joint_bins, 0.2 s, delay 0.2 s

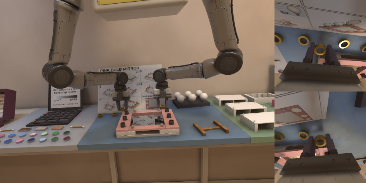R joints 5 23 -61 101 15 -83 59, 249 -82 50, 1 0 -100, 3 -100 0, 33. L joints -8 23 -41 104 12 -83 40, 254 148 48, 0 0 -100, -5 -100 0, 33. Torso joints 647. Base. Camera -645 -13 361, 97 7 -24, 6 -100 -8

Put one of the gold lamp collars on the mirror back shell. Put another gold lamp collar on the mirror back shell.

124 137 115 144 123 125 115 0 122 138 112 142 122 129 119 0 129 128 128 128
